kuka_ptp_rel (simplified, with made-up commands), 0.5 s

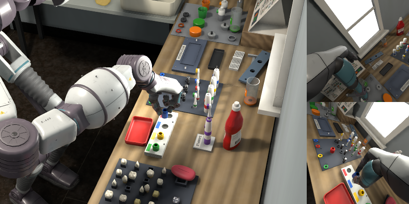R joints 115 31 -93 119 56 -60 43, 612 108 77, -3 -3 -100, 61 79 -4, 5, tips 22 39 152, 24 75 155, 9 55 80. L joints 20 66 56 113 77 -97 3, 513 652 318, 0 0 -100, -100 0 0, 119, tips 21 13 152, 30 -130 154, 6 -130 154. Torso joints 291. Camera 1278 -934 1269, -41 60 -68, 83 55 -2

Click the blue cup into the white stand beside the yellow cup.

R: PTP_REL {A1 -1.00, A2 1.00, A3 -0.82, A4 -0.84, A5 -1.09, A6 1.13, A7 -0.79}
R: GRIP(0.0)
L: PTP_REL {A1 0.06, A2 0.05, A3 0.11, A4 0.03, A5 0.07, A6 -0.10, A7 0.05}
SET_torso({t1 -0.9})
